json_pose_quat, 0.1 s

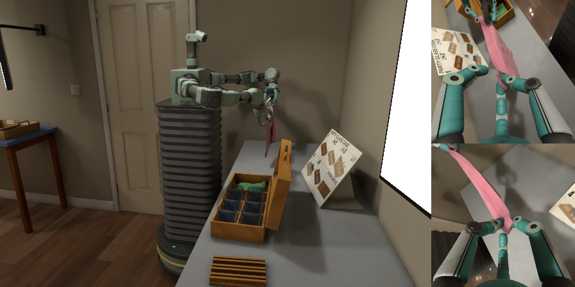R 498 -118 305, 26 71 -65, 40 -70 -60, 16, tips 0 -4 144, 7 7 145, -29 17 147. L 510 94 358, 2 -67 -74, -100 3 -5, 20, tips 0 5 144, 33 -19 147, -6 -8 145. Base. Camera 572 -1774 670, -21 93 -29, 98 22 -1
{"right": {"position": [0.498, -0.118, 0.305], "rotation": [0.364, -0.898, -0.140, -0.203], "gripper": 0.016, "thumb": [0.000, -0.004, 0.144], "index": [0.007, 0.007, 0.145], "middle": [-0.029, 0.017, 0.147]}, "left": {"position": [0.510, 0.094, 0.358], "rotation": [0.241, 0.643, -0.676, 0.268], "gripper": 0.020, "thumb": [0.000, 0.005, 0.144], "index": [0.033, -0.019, 0.147], "middle": [-0.006, -0.008, 0.145]}, "base": [0.000, 0.000, 0.000]}

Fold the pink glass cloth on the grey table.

{"right": {"position": [0.470, -0.131, 0.305], "rotation": [0.343, -0.900, -0.203, -0.177], "gripper": 0.002, "thumb": [0.000, 0.003, 0.140], "index": [-0.002, -0.001, 0.139], "middle": [-0.030, 0.017, 0.147]}, "left": {"position": [0.479, 0.089, 0.340], "rotation": [0.235, 0.628, -0.694, 0.262], "gripper": 0.005, "thumb": [0.000, -0.002, 0.140], "index": [0.033, -0.018, 0.146], "middle": [0.002, 0.001, 0.138]}, "base": [0.000, 0.000, 0.001]}
